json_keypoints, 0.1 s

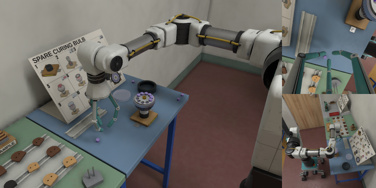R 562 84 62, -2 0 -100, -98 19 2, 25, tips 0 -18 199, 17 9 200, -16 10 200. Base. Camera 100 528 644, 45 -69 -57, -83 -55 0
{"arm": {"points": [564.0, 83.9, 181.6, 583.6, 79.6, 61.2, 539.5, 88.3, 62.1], "thumb": [0.0, -18.3, 199.2], "index": [16.9, 9.2, 199.9], "middle": [-16.4, 9.7, 199.5]}, "base": [0.0, 0.0, 0.000]}

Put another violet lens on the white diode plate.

{"arm": {"points": [568.7, 116.8, 159.5, 590.7, 114.9, 39.5, 546.4, 119.3, 39.6], "thumb": [0.0, -17.9, 199.2], "index": [17.5, 9.1, 199.8], "middle": [-16.5, 9.6, 199.5]}, "base": [0.1, 0.0, 0.000]}
